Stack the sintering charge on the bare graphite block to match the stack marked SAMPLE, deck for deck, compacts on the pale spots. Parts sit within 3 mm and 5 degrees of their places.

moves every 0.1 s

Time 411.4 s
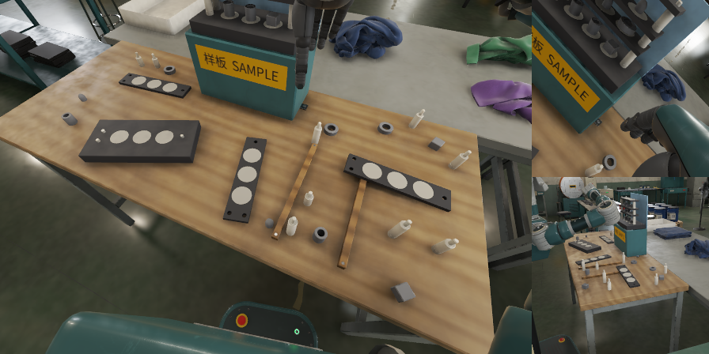C557 R519557341500600500517500599096t515488623i521606624m504606625r487607622l472604602e592530290

R499500499
hold
Ri501500500r500489501l500498501
Ri502500500m501500500r500458494l502476507
Ri502500500m502500500r502437467l506446496
Rm502500500r503450448l507440468
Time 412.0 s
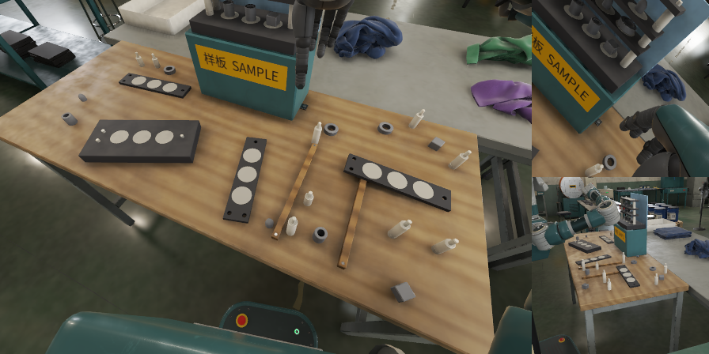C557 R519557341500600500517500599096t515488623i523605624m505606625r488561613l474575609e592530290

Rl505463455
Rl501490465
Rl500500486
Rr500501495l500501494
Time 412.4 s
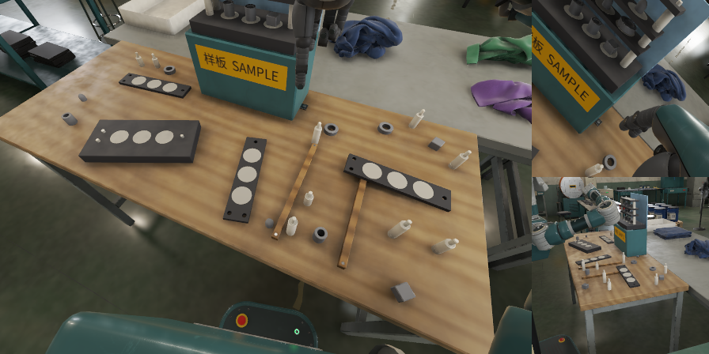C557 R519557341500600500517500599096t515488623i523606624m506606625r490539571l478538564e592530290

hold
R498500499499500501500
R497502498498500503500
R497505497497500505500
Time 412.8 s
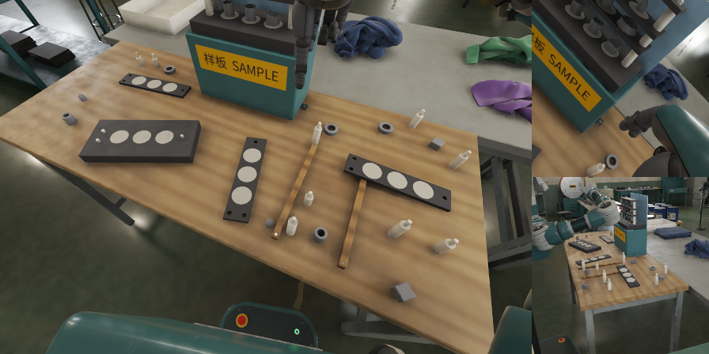C557 R519557341498600498517502599096t515488623i523606624m506606625r490540566l479539560e592530290

R497507496495500507500
R496507495493500510500
R495508495492500513500
R495508494491500515500
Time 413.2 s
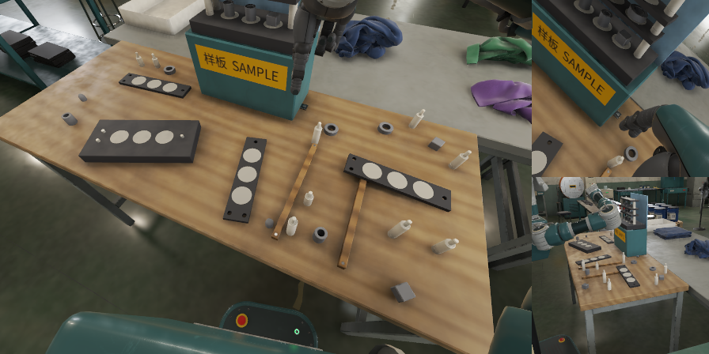C557 R517560339484598489516513598096t515488623i523606624m506606625r490540566l479539560e595535289

R494509493490500516500
R494508492488501518500e512527497
R495506492487502521500e512530496
R496504492486503523500e514531493
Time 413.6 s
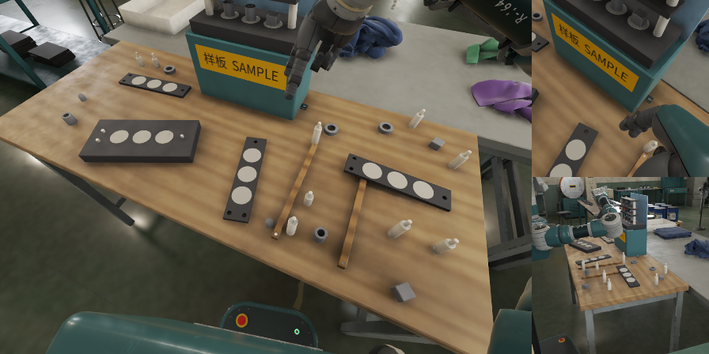C557 R514563335460588474511533594096t515488623i523606624m506606625r490540566l479539560e600545288

R498501492486504525500e516530489
R500499493485505526500e517533487
R504495494484506528500e515534485
R508492496483507530500
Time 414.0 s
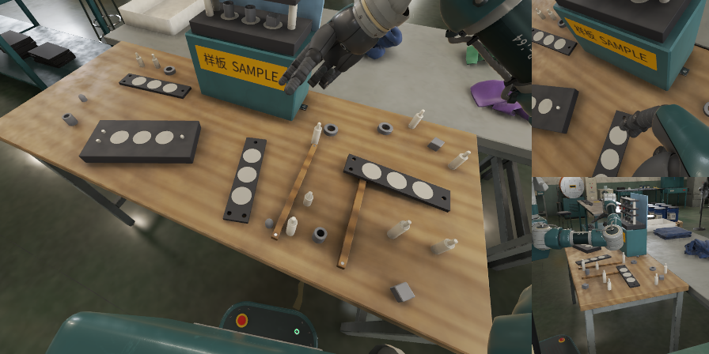C557 R513562332429559462500554584096t515488623i523606624m506606625r490540566l479539560e606559283

R513489498482508531500
R519486501482510532500
R526483504482512532500e515534472
R534482507482513533500e515532469
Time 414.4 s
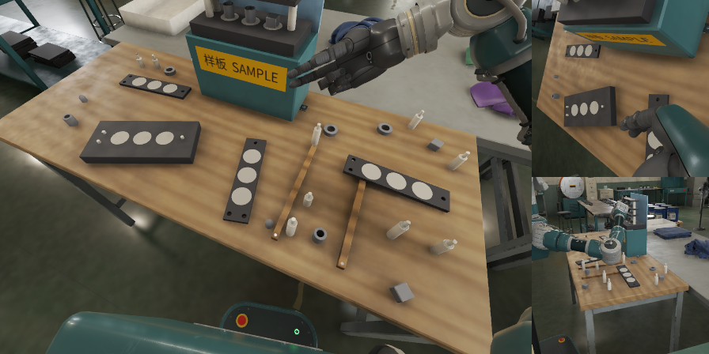C557 R521555333407511464482570569096t515488623i523606624m506606625r490540566l479539560e613572272

R541481509482514533500e514529466
R549481512482516533500e514523463
R557483513481517533500
R566485513481518533500
